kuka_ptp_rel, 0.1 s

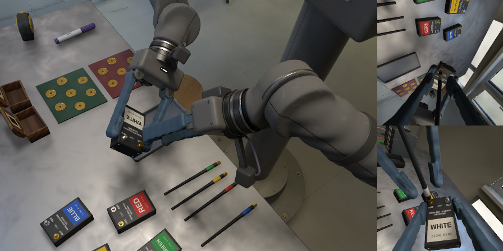R joints 101 14 -128 104 9 -49 -91, 630 106 193, 71 59 -38, 66 -38 64, 54. L joints 48 48 -41 114 -134 80 104, 591 149 229, 48 -53 -69, 81 -4 59, 27. Camera 752 440 722, -36 -47 -81, -85 51 8

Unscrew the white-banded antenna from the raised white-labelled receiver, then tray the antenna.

R: GRIP(44.3)
L: PTP_REL {A1 3.17, A2 -0.39, A3 -2.39, A4 -3.41, A5 3.90, A6 2.27, A7 -10.95}
